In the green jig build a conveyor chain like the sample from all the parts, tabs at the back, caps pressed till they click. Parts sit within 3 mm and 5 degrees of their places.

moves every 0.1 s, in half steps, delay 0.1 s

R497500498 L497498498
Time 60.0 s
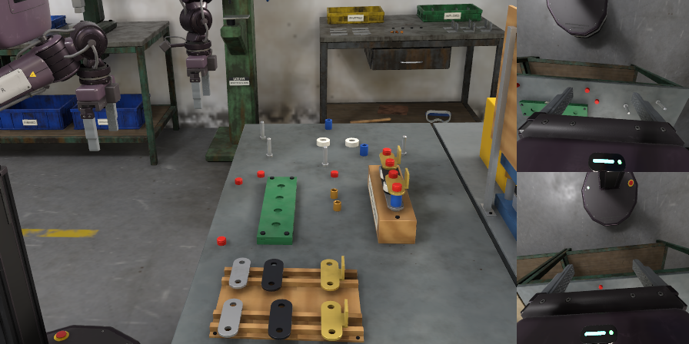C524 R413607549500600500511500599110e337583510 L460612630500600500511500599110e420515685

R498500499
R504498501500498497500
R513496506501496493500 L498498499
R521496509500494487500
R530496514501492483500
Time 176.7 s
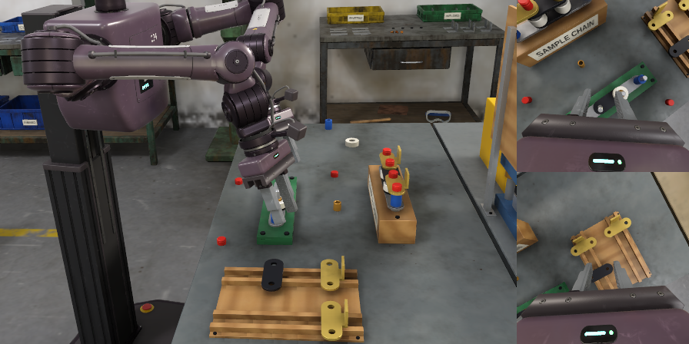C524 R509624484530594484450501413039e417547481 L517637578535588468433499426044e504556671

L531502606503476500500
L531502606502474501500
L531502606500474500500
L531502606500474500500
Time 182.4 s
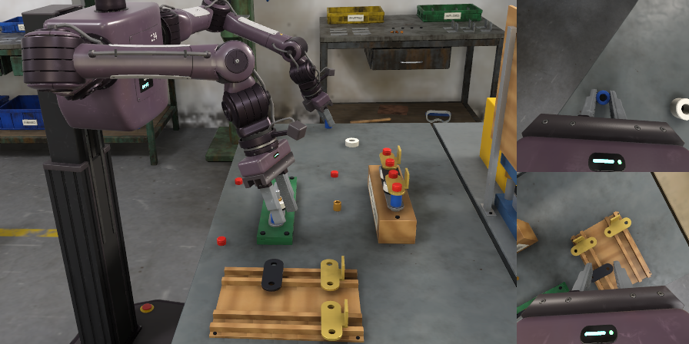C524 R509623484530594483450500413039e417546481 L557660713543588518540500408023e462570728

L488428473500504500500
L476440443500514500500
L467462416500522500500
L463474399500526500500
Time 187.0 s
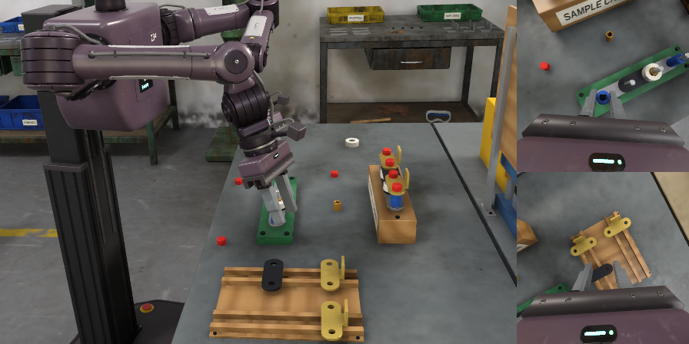C524 R509624484530594484450501413039e417546481 L512647595538588472441500419023e502563683

L499532502
L500538500
L499532502
L499522502
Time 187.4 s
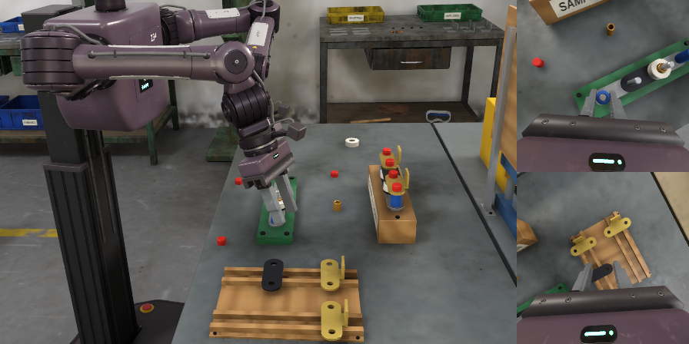C524 R509624484530594484450501413039e417546481 L512654595538588472441500419023e503567682

L499514502
L499508502500500500513
hold
hold
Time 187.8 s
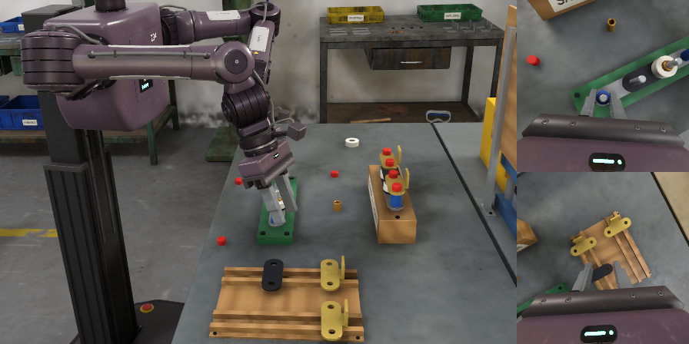C524 R509623484530594484450501413039e417546481 L512657595538588472441500419025e503568682

hold
R499498504 L499496502
R502500514498498499500 L498484503
R509504527498494499500 L498468503
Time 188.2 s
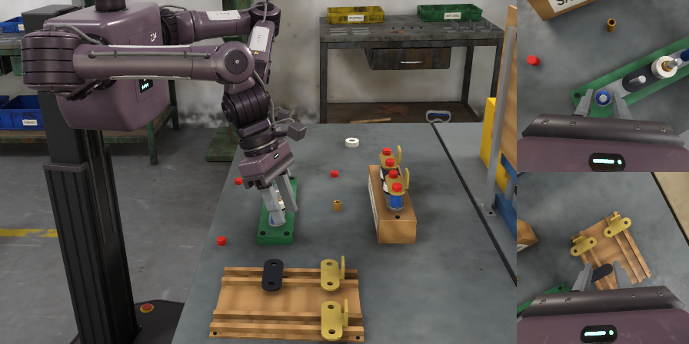C524 R509624484530594483451500413039e417546481 L512655595538588472441500419036e503568682

R519508550500488500500 L500440503
R529514574500484500500 L504418508500498500526e495452506
R535518589500480500500 L521422532500492500500
R537518595500478500500 L538444558500484503500
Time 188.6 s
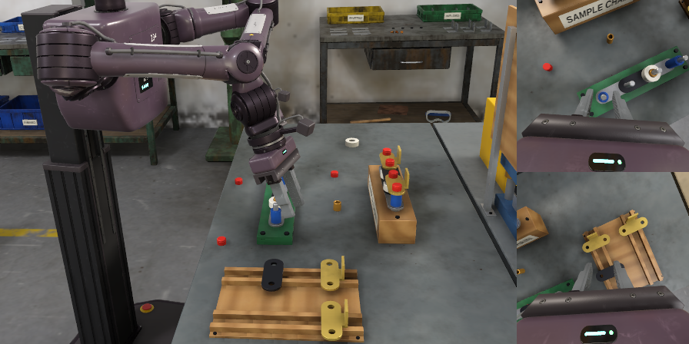C524 R515627498532594487461500408039e425545484 L514641597539588473443500418036e501559686

R537518598500476500500e565490531 L555474579502478504500
R538518597500474500500e564490535 L563498588502476504500
R538520594500476500500e564496538 L566508591502476504500
R537520595500478500500 L565508592502474504500
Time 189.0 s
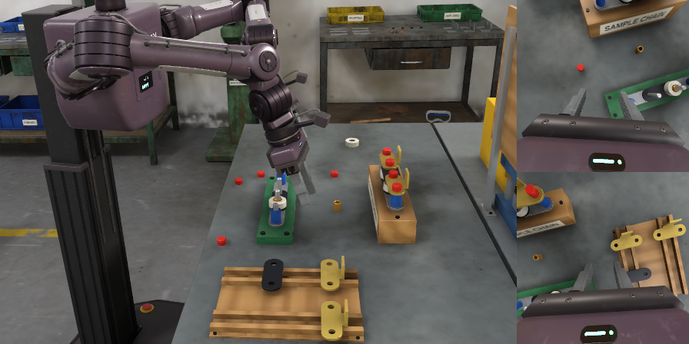C524 R524632519533594493479500402039e439543491 L527638616540590481458499409062e494559700

R537518595501480498500 L565506592502474504500
R535520594501482498500 L563508591502474504500
R535520594501482498500 L562508590502474504500
R536520593500482500500 L563506591502474504500e482498519
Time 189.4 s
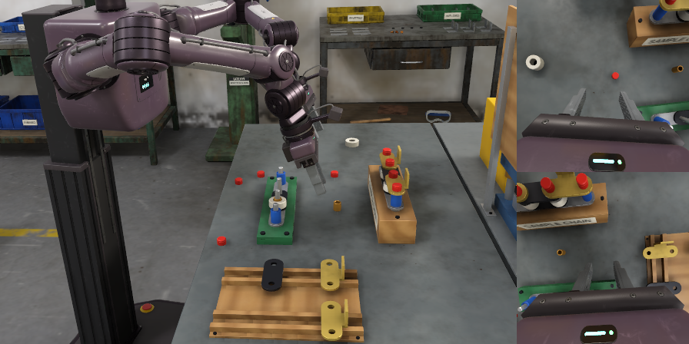C524 R533636541534594498493500400039e452545501 L542640636539591490477499403062e487562710

R536520593500480500500e559508567 L565506589502476504500
R536520593501478498500 L563506588502476504500
R535526589501478498500 L562506590502474504500
R529534579500480500500 L563506588500474503500
